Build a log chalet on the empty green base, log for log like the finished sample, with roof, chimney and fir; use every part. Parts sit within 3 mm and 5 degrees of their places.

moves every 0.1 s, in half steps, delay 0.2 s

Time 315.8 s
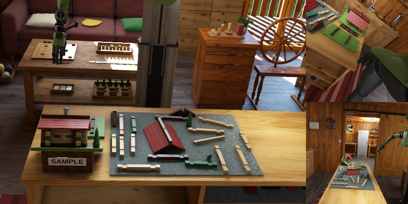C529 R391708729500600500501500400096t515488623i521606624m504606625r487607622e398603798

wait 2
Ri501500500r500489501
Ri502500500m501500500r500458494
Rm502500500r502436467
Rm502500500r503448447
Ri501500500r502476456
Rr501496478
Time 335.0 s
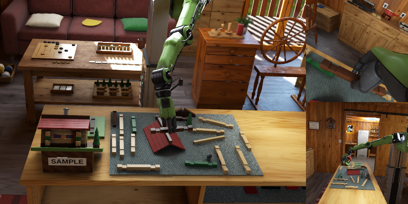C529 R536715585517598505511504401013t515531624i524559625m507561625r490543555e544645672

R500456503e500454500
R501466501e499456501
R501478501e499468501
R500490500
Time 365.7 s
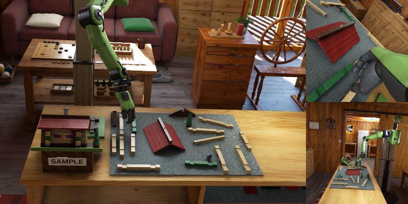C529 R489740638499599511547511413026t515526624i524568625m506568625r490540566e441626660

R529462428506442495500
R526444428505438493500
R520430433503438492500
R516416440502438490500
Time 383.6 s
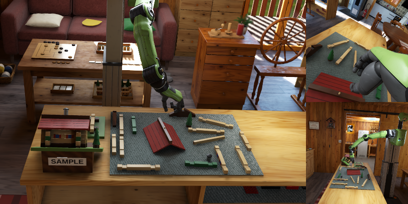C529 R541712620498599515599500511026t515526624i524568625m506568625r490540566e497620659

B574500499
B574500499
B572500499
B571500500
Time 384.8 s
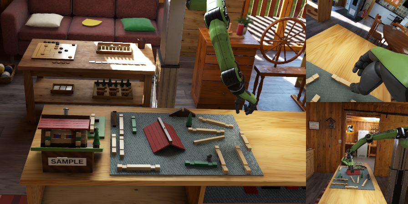C529 R622712627498599515599501511026t515526624i524568625m506568625r490540566e580620666

B518500500
B509500500
hold
hold
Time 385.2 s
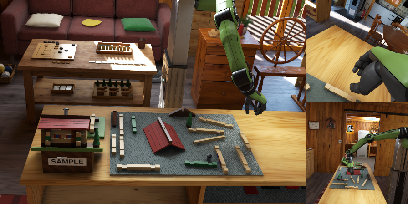C529 R632712628498599515599501510026t515526624i524568625m506568625r490540566e591620667

hold
R500508500e500508500
R503522500e500522500
R503536500e500536500
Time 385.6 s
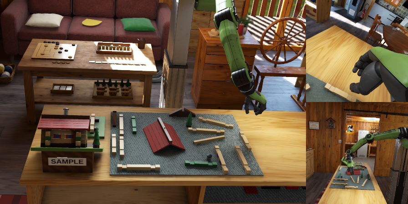C529 R631712627498599515599500510026t515526624i524568625m506568625r490540566e592620667

R500548500e499544501
R499558499e496548501
R499556499e497548500
R501550499e500546500
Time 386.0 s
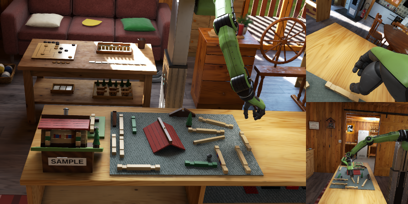C529 R632721628498599515599501510026t515526624i524568625m506568625r490540566e592627667

R503546497e500544500
R501548499e500546500
R501548499e500546500
R501548499e500546500
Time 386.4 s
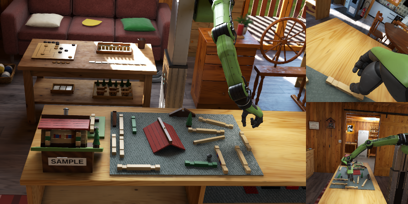C529 R632731628498599514600500510026t515526624i524568625m506568625r490540566e591637668

R500542497e501544499
R500532497e504538499
R501516499
R500504500
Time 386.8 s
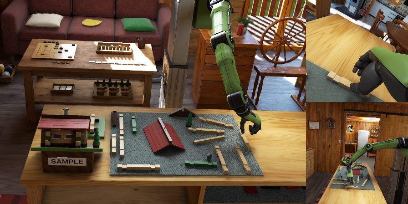C529 R632740628498599515599500510026t515526624i524568625m506568625r490540566e591647668

hold
hold
hold
R500518503494500500500
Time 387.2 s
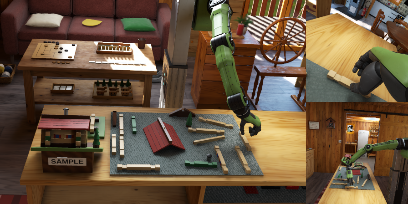C529 R632741628498599515599500510026t515526624i524568625m506568625r490540566e592649667

R500534506489500499500
R498542507485500498500
R500540503483500496500
R500534503485502498500
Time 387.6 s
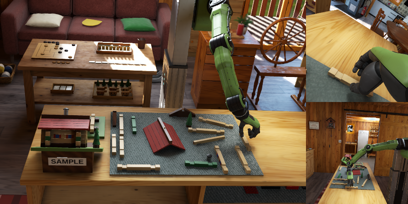C529 R632746628498600510599501510026t515526624i524568625m506568625r490540566e590650668

R501524501489502499500
R500512500
hold
hold
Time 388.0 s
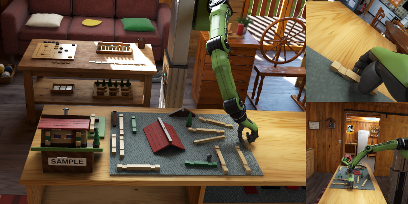C529 R632752628500600500600500509026t515526624i524568625m506568625r490540566e588653669

Rt500504500i500496500m500496500
Rt500505500i500495500m500495500
Ri500495500m500495500
Rt500504500i499494500m500495500
Rt500504500i500495500m500495500
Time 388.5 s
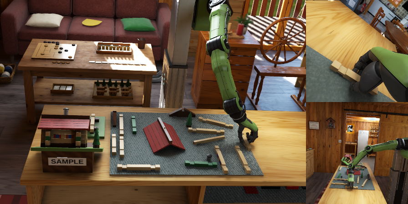C529 R632753628500600500600500509019t515530624i524564625m506564625r490540566e588653669

Rt500499500m500495500
Rt501505499i500498499m500498499r500500499
Rt501511497i499497498m499497498r500500497
R499498501t502516495i498496498m499496497
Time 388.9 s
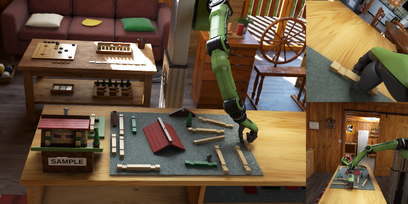C529 R632752628500600500600500509016t515529625i524560626m507560626r490540566e588653669

R500488500506498500500i499495498r500500497
R499472499513498502500t501513496i499492498m500493497r500500497
R496458498517496504500
R487450501520492507500r500500497
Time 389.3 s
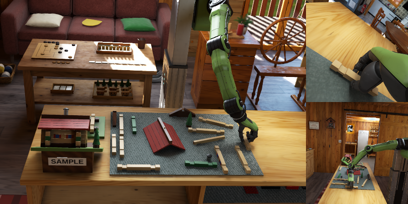C529 R632752628500600501600500510013t515533624i524561625m506561625r490540563e588653669

R471450504519486509500
R454454509519484512500r500501497
R456464511515486511500
R470476508511490506500
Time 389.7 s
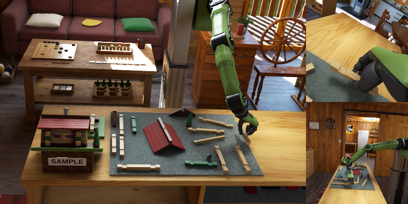C529 R627741629493599515598504518013t515532624i524561626m506561625r490540559e591648667

R486488505r500501498
R494496503
R499498501501500501500
hold
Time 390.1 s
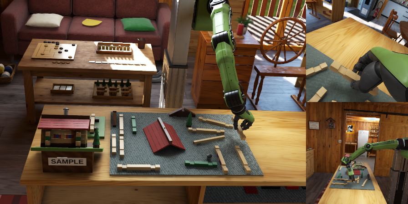C529 R621737630489597521597506524013t515532624i524560626m506561625r490542557e592646667

Rr500501499
hold
hold
R501500501
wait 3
R500496500
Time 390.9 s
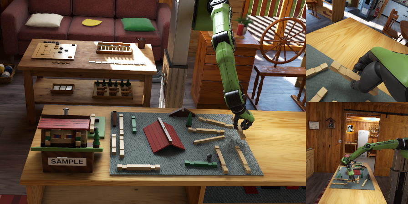C529 R621736630488597522597507524013t515532624i524560626m506561625r490543555e592646667

R500486500e500486500
R500472500e500470500
R501456501e500458500
R500446503e503454500
R500442503e503452500
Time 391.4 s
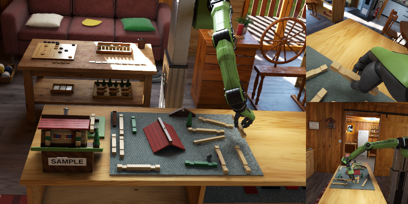C529 R621732630488597522597507524013t515532624i524560626m506561625r490543555e592643667

R499448501e501454499
R500452503e500454500
R500452503e500454500
R500450503e500454500
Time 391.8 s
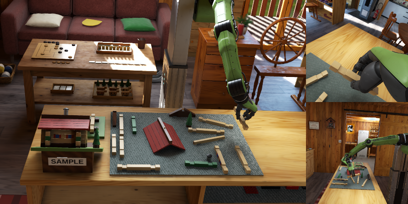C529 R621722630488597523597507524013t515532624i524560626m506561625r490543555e593633667

R500452503e500454500
R500454503e500454500
R500462503e497456500
R499474501e497468500
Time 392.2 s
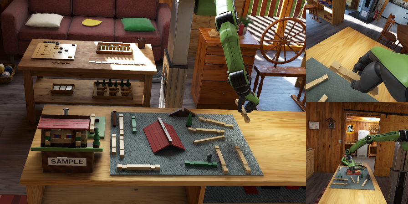C529 R622711630488597523597507524013t515532624i524560626m506561625r490543555e593623667

hold
hold
hold
hold
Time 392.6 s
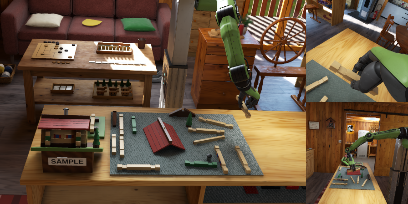C529 R621707631488597522597507523013t515532624i524560626m506561625r490543555e592616667

hold
hold
B496500500
B490500500
B482500500
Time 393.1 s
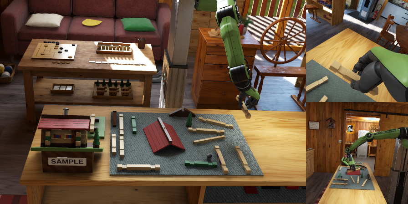C529 R621707630488597522597507523013t515532624i524560626m506561625r490543555e592617667

B475500500
B468500500
B462500501
B456500501
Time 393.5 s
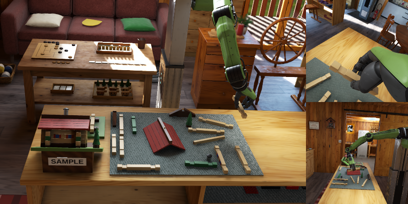C529 R615707630488597522597507524013t515532624i524560626m506561625r490543555e586617666

B450500501
B445500501
B441500501
B437500501
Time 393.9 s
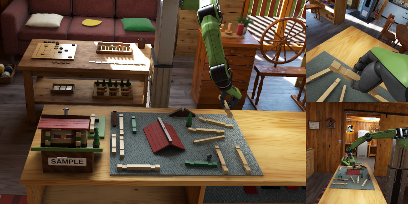C529 R598707628488597522597507524013t515532624i524560626m506561625r490543555e568617664

B433500501
B430500501
B428500501
B426500501
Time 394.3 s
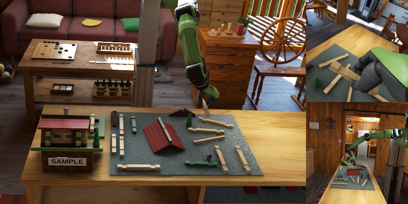C529 R575707626488597522597507524013t515532624i524560626m506561625r490543555e542617662

B425500501
B425500501
B425500501
B426500501
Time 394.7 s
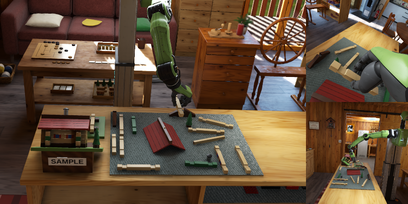C529 R541707623488597522597507524013t515532624i524560626m506561625r490543555e512617659

R501500501 B427500501
B430500501
B433500501
B437500501
